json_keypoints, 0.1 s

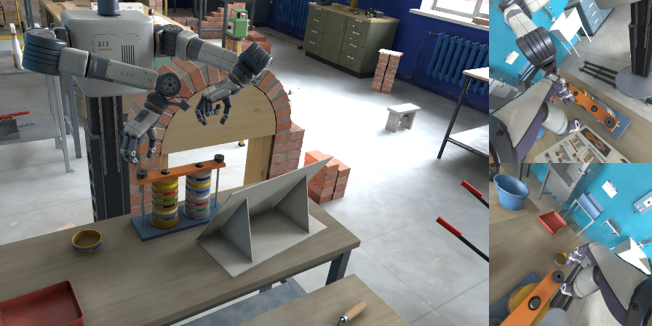R 539 -59 266, 0 0 -100, 29 -96 0, 39, tips 15 20 124, 24 74 125, 6 75 125, -10 40 65, -21 39 59. L 563 159 362, 1 0 -100, 38 92 0, 39, tips 15 -21 124, 24 -74 125, 6 -75 125, -10 -40 66, -21 -39 59. Base. Camera 1554 -395 856, -72 50 -49, 52 85 10
{"right": {"points": [538.4, -59.1, 386.1, 529.9, -31.0, 266.0, 547.1, -87.4, 266.1], "thumb": [15.4, 20.3, 124.1], "index": [23.5, 73.7, 125.3], "middle": [6.1, 74.7, 125.0], "ring": [-9.7, 39.9, 65.3], "little": [-20.9, 39.0, 59.1]}, "left": {"points": [562.0, 159.0, 482.2, 574.0, 185.7, 362.2, 551.4, 131.5, 362.2], "thumb": [15.4, -20.5, 124.1], "index": [23.5, -73.7, 125.3], "middle": [6.1, -74.8, 125.0], "ring": [-9.7, -40.0, 65.6], "little": [-21.1, -38.9, 59.2]}, "base": [0.0, 0.0, 0.000]}

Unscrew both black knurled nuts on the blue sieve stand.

{"right": {"points": [539.3, -60.2, 368.1, 538.6, -28.4, 248.0, 540.2, -92.3, 248.1], "thumb": [15.4, 17.1, 124.2], "index": [23.6, 75.9, 125.3], "middle": [6.1, 76.4, 124.9], "ring": [-9.7, 39.9, 65.5], "little": [-21.4, 39.5, 59.5]}, "left": {"points": [553.7, 173.5, 445.2, 578.4, 194.9, 325.4, 530.6, 152.8, 325.0], "thumb": [15.4, -17.3, 124.2], "index": [23.6, -75.9, 125.3], "middle": [6.1, -76.5, 124.9], "ring": [-9.7, -40.1, 66.7], "little": [-21.5, -39.0, 60.1]}, "base": [0.0, -0.1, 0.000]}
